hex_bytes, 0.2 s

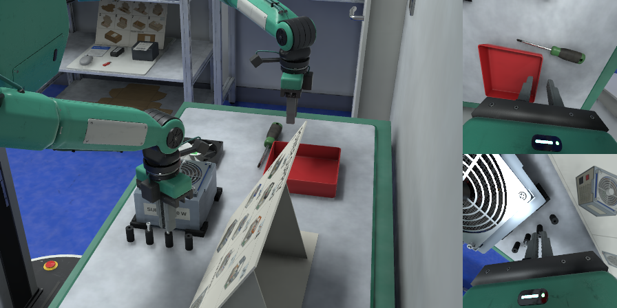R -131 726 941, 1 100 0, 75 -1 -66, 7. L 146 667 1294, 0 100 0, 21 0 98, 30. Base. Camera 795, 0 52 86, 100 0 0

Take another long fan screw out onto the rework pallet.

806807801800800800D09800800800800800800B95800800800
